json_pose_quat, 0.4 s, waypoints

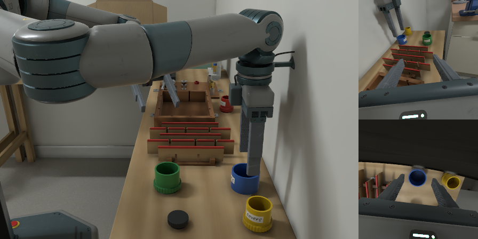R 629 -547 70, 3 -1 -100, -26 -97 0, 80. L 498 -261 92, 8 -91 -41, -100 -9 0, 85. Base. Camera 338 -1086 427, 23 88 -41, 97 -25 0
{"right": {"position": [0.629, -0.547, 0.070], "rotation": [0.002, 0.991, -0.131, 0.015], "gripper": 0.080}, "left": {"position": [0.498, -0.261, 0.092], "rotation": [0.367, 0.619, -0.565, 0.403], "gripper": 0.085}, "base": [0.000, 0.000, 0.000]}

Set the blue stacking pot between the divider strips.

{"right": {"position": [0.628, -0.544, 0.026], "rotation": [0.003, 0.991, -0.131, 0.019]}}
